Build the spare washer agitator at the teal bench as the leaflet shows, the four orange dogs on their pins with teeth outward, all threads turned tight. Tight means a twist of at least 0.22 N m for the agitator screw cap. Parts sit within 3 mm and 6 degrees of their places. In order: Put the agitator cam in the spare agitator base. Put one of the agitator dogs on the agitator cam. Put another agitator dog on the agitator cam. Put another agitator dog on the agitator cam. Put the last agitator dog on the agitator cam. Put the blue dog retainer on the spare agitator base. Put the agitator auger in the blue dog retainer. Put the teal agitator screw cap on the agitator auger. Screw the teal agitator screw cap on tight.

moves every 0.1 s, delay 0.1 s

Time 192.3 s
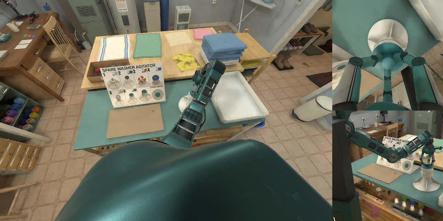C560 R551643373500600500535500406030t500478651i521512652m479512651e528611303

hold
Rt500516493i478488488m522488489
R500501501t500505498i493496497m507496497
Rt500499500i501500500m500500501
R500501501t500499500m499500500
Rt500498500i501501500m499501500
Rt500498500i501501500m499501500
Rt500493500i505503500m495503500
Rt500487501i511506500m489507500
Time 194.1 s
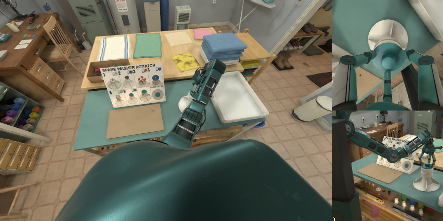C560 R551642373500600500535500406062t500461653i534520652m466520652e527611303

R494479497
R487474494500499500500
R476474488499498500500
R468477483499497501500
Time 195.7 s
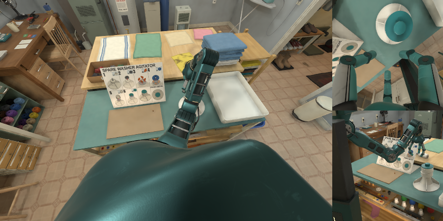C560 R533625364501600500540500408062t500461653i534520652m466520652e521613305

hold
hold
hold
hold
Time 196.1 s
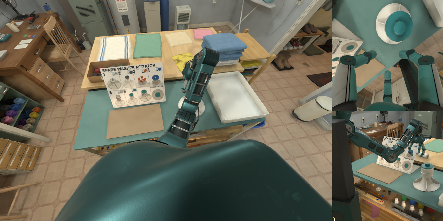C560 R533625364501600500540500408062t500461653i534520652m466520652e521613305

done
